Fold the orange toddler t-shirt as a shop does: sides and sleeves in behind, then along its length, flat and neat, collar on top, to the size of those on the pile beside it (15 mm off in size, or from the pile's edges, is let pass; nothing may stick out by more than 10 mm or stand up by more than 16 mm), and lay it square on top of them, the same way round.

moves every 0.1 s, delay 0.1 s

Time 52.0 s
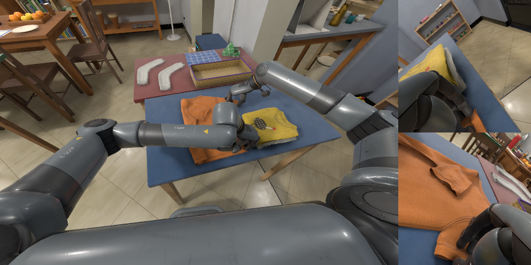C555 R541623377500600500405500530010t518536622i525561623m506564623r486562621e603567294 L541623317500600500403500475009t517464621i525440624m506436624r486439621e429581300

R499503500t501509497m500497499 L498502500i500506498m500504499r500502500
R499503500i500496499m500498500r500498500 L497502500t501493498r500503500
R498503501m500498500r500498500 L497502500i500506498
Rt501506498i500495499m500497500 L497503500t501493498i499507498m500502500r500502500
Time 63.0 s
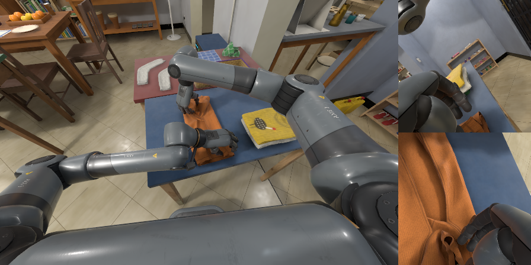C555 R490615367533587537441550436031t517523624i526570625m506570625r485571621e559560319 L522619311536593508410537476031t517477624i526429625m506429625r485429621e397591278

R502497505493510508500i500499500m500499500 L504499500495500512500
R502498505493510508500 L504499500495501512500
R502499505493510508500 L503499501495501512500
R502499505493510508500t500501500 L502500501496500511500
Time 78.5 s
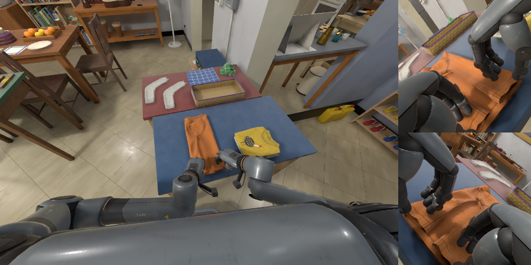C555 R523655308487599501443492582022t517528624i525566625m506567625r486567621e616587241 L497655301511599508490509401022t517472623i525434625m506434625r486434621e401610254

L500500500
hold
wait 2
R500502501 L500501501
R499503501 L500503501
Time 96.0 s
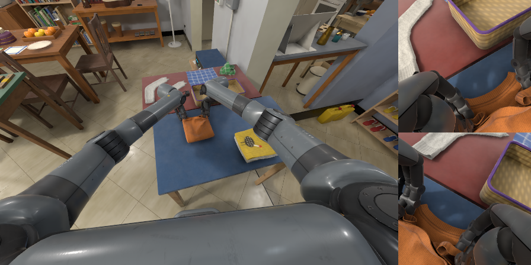C555 R504655390488586451472544585000t517541622i524557624m506557624r487552621e552583312 L473655384534587463516456412000t517457621i524444624m506446623r487448621e429589295

R498500504t500498500i500500499m500502500r499508500 L499500504t500504501i500499500m500495502r499493500
R499499504t500494501i500503500 L499499504t500509502i500497500m500494501r499492500
R498498505t499488501i501508500m500507500r499509500 L499498505t500514503i501492501m500490501r499491500
R499497505t499488501i501508500r499507500 L499497505t500512502m500493501r499493500
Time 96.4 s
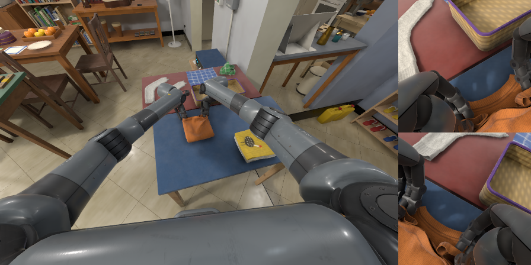C555 R504655391487586451472544585003t517539622i524558624m506559624r486558621e549581312 L473655386534587463516456412002t517460622i524443624m506442624r486442621e431588296

R499497504t500493500i500505500 L499497504t500506500m500496500
R499497504501499501500t500498500r500503500 L499497504501500500500t500502500i500499500
R499496506503499502500 L499496506503500500500i500499500r500499500
R498494507504500502500i500501500m500501500r500501500 L498494507504500500500t500501500m500499500r500499500
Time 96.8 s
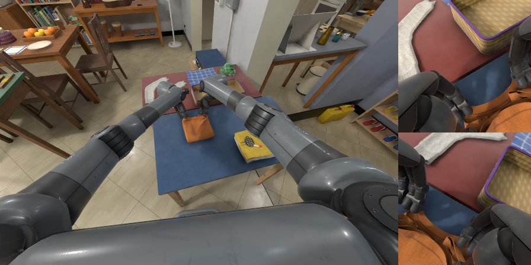C555 R503654393487586451472544585020t517528623i525565624m506565624r486565621e544579313 L473654388534587464516457411019t517471623i525436625m506436624r486436621e433586298

R498493507504500501500 L498492506504500500500r500499500
R499492506505499501500t500499500m500501500r500501500 L498492505505500501500t500501500i500499499m500498500r500498500
R500491505506499501500m500501500 L497492504505500502500t500501500m500499500
R501491503506499501500t500498500i500501500m500501500r500501500 L497491503506501502500t500501500i500499500m500499500
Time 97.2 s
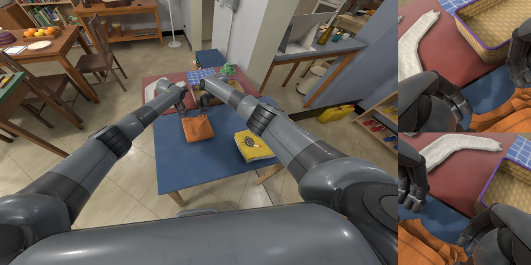C555 R502651396486589457470537588021t517528623i525566624m506565624r486566621e547579313 L472651391534589470516463409021t517472623i525435625m506434624r486434621e431586297

R501490503506499502500 L498489502507502502500t500501500
R502489503507498502500m500501500r500501500 L498489501506502502500t500502500i500499500m500499500r500499500
R502488502507498501500e521501498 L497489500506501502500t500501500i500499500e485500496
R503490501506498501500 L497489500506501502500
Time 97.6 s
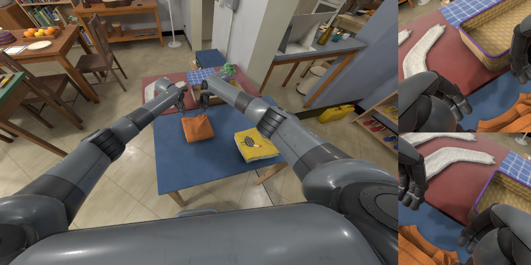C555 R503646398485593467467527591024t517527623i525567624m506567624r486567621e558582312 L470646393530593478516473405024t517473623i525434624m506433624r486433621e424588295

R502492500504499501500 L498492499504501501500
R502495500503500501500 L499495499502501501500
R501497500
R500499500 L499499500
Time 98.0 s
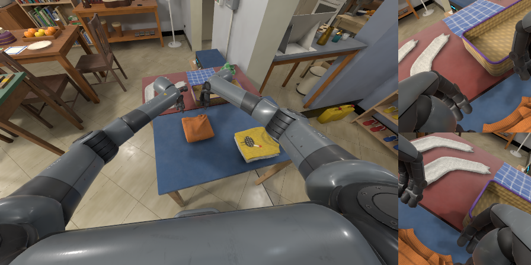C555 R504644399484595472466521592024t517527623i525567624m506567624r486567621e562582311 L469644393527595483515478404024t517474623i525433625m506433624r486432621e422588294

hold
hold
R500499499 L499499499501501500500
R500500497500500499500 L498499498501502500500
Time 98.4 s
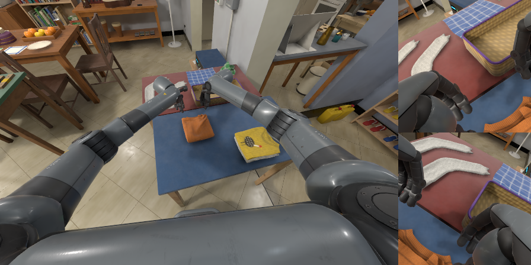C555 R504643399484595472466521592024t517526623i525567624m506567624r486567621e563582311 L469643393527595483515478403024t517474623i525433625m506433624r486432621e421588294

R501500494 L496498496500504500500
R501500492500501499500 L494496494500506501500t500501500i500499500m500499500r500499500
R501500490499502498500 L492495491500509502500
R500501488 L490494489500511502500t500502500i500499500m500498500r500499500
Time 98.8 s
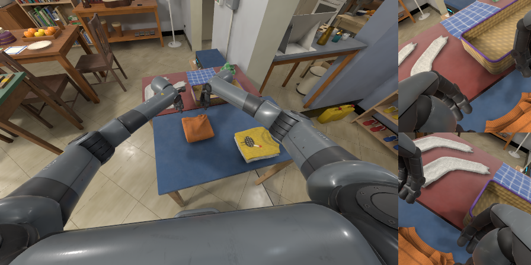C555 R504643396485595473467521592024t517526623i525567624m506567624r486567621e566583310 L467642390525595482508479402025t517474623i525432625m506432624r486432621e417588293

R499501487500501498500 L488494488501512502500i500499500m500499500r500499500
R499501487500502498500 L487494487501513502500i500499500m500499500r500499500
R499501488499502498500 L488493487500514502500
R499502489499502498500 L489493487500514502500t500501500i500499500m500499500r500499500
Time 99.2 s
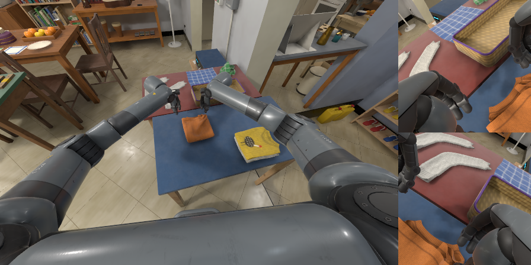C555 R504644390487595472470523593024t517526623i525567624m506567624r486567621e570585308 L462640385518596479490480402028t517475623i526431625m506431624r485431621e410587290

R499502489500502498500 L491495487500514502500
R498502489500501498500 L492496487500514502500t500501500i500499500m500499500r500499500
R498502490499501498500 L494496487500514502500t500501500
R498503490499502498500 L495497487501514502500t500501500i500499500m500499500r500499500
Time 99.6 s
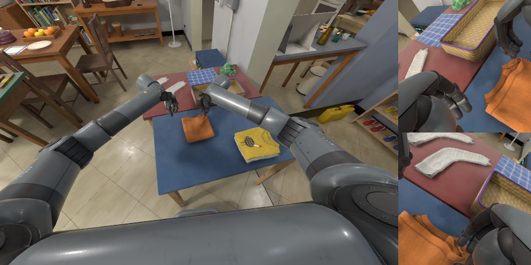C555 R503645386490595472473524593024t517526623i525567624m506567624r486567621e572587306 L457637379510597476470480407030t517476623i526430625m506430624r485430621e404586287

R498504490499503497500 L498499487501514502500
R498504491500503497500 L500500487501514502500
R496505491500504497500 L500500488501514502500
R496508490499506497500 L500500488502515501500t500501500
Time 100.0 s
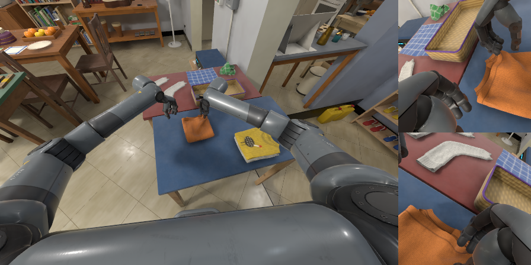C555 R503646382492596472477526594024t517526623i525567624m506567624r486567621e572588305 L457637374503597477454481414031t516477623i526430625m506429624r485429621e402585285

R495509491500506497500 L501500487502516501500
R496509494500506496500 L500500487502515501500
R499508500e495500502 L501500487502515501500
R502508505500502499500e496498503 L501501487502515501500i500499500m500499500r500499500
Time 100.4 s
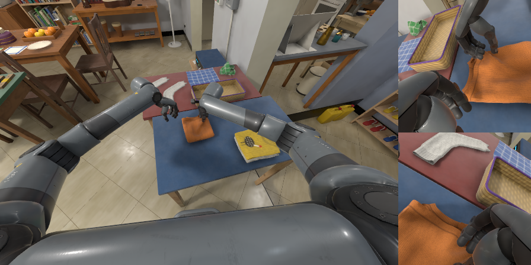C555 R501650378494596472487528595024t517526623i525567624m506567624r486567621e571590304 L456637369495598480435482426032t516477623i526430625m506429624r485429621e399585283

R503506508 L501501487502515502500
R502504510 L501501487502515501500
R502502511 L501501488503515501500e494496497
R502501511 L501501488503515501500
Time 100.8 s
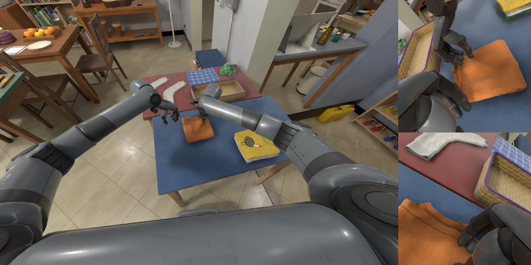C555 R502653382495596471489528595024t517526623i525567624m506567624r486567621e568589306 L457637363489598486420483442032t516477623i526429625m506428624r485428621e396584281

R503500511 L501501489502515501500
R503501512 L501501489502515501500
R503501512 L501501489502515501500
R502501512 L502501489501515500500t500501500
